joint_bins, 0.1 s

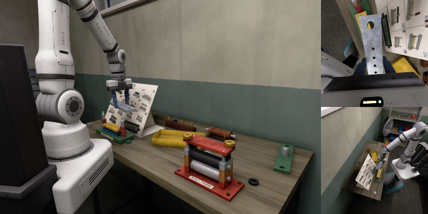R joints 13 2 136 0 41 -56, 378 -73 181, 0 0 -100, 69 -73 0, 47. Torso joints 540. Base. Camera -494 -453 402, 95 20 -25, 20 -98 -5

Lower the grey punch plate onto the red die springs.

116 134 126 128 123 127 85 128 128 128 128
